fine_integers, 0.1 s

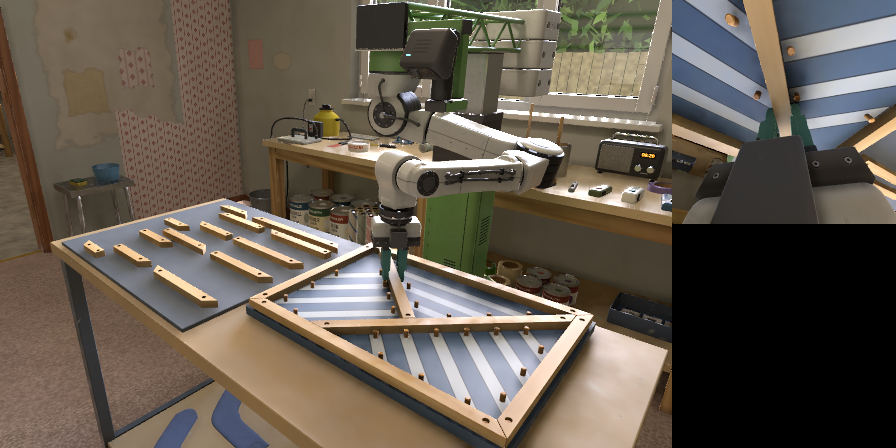R 603 207 36, 0 0 -100, 71 -71 0, 21. Base. Camera 1324 698 468, -69 -63 -35, -67 74 0
60275,20714,3599,28982,12054,-51,2111,0,0,0

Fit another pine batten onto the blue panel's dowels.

60279,20717,3475,28982,12055,-53,3627,-3,2,1
